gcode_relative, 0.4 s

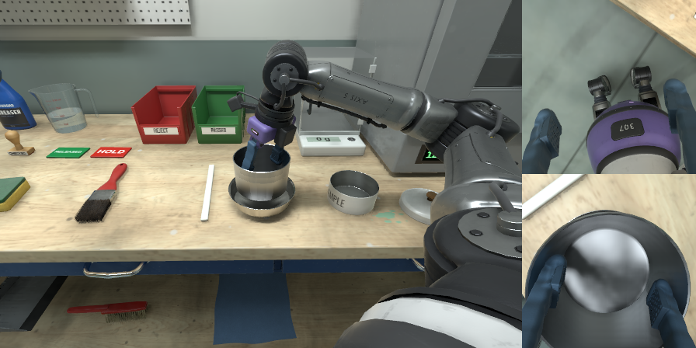R 424 -397 99, 25 0 -97, 0 -100 0, 80. L 445 -9 341, 0 0 -100, 0 -100 0, 100. Camera 102 -63 392, 58 -59 -56, -72 -70 0

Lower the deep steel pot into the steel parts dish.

T1 G91 G1 X0.1 Y0.5 Z-22.3 A0.0 B0.0 C0.0 S95.0
